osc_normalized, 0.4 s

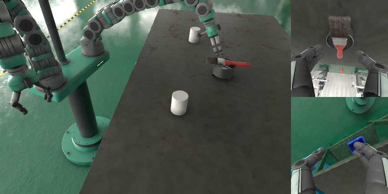R 379 -529 198, 0 1 -100, 25 97 1, 71, tips 0 -44 145, 12 44 147, -12 44 147. L 920 246 167, 51 2 -86, -17 98 -8, 83, tips 0 51 146, 12 -49 147, -12 -49 147. Camera 975 -843 707, -32 68 -66, 91 42 0

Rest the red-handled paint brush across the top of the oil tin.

[0.000, 0.000, 0.000, 0.000, 0.000, 0.000, -0.12, 0.000, 0.000, 0.000, 0.000, 0.000, 0.000, 0.000, 0.000, 0.000, -0.347, -0.010, 0.205, 0.000, 0.000, 0.000, -0.32, 0.000, 0.000, 0.000, 0.000, 0.000, 0.000, 0.000, 0.000, 0.000]
